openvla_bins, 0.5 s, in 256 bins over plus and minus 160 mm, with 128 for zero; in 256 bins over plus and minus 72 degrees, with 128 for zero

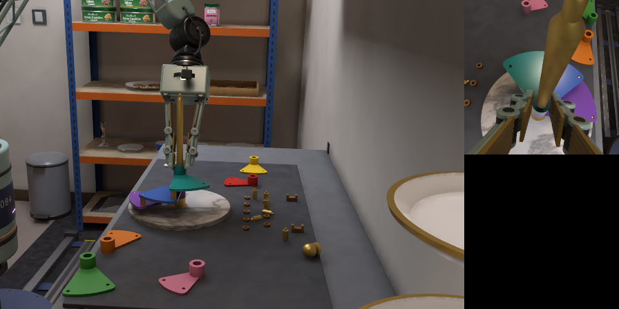R -129 15 1276, -5 97 -24, -100 -4 4, 27. Base. Camera 1293, 3 -96 -28

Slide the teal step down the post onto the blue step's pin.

128 128 128 128 128 128 69 128 128 128
